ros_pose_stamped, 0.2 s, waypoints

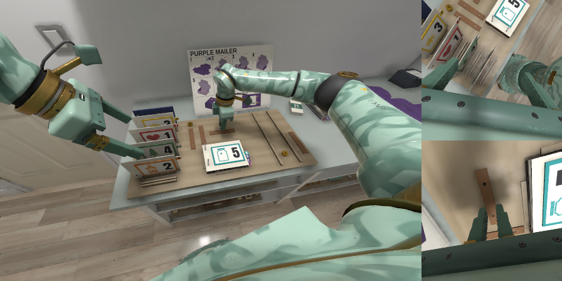R 543 -230 66, 0 2 -100, -98 20 0, 16. L 416 68 266, 8 -46 -88, -99 -17 0, 110. Base. Head -21 51. Camera 154 -27 504, 58 -22 -78, -36 -93 0
right_pose: {position: {x: 0.5435, y: -0.2301, z: 0.0658}, orientation: {x: -0.632, y: 0.775, z: 0.006, w: 0.005}}
right_gripper: {position: 0.0164}
left_pose: {position: {x: 0.4159, y: 0.0681, z: 0.2664}, orientation: {x: 0.742, y: -0.625, z: 0.185, w: 0.154}}
left_gripper: {position: 0.1100}
base: {forward: 0.0000, left: 0.0000, turn_left: 0.000}
head: {pan: -0.366, tilt: 0.894}

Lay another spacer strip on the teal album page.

right_pose: {position: {x: 0.5435, y: -0.2310, z: 0.0612}, orientation: {x: -0.634, y: 0.773, z: 0.003, w: 0.010}}
right_gripper: {position: 0.0364}
left_pose: {position: {x: 0.4158, y: 0.0683, z: 0.2662}, orientation: {x: 0.743, y: -0.625, z: 0.185, w: 0.154}}
base: {forward: -0.0004, left: 0.0002, turn_left: -0.001}
head: {pan: -0.357, tilt: 0.895}
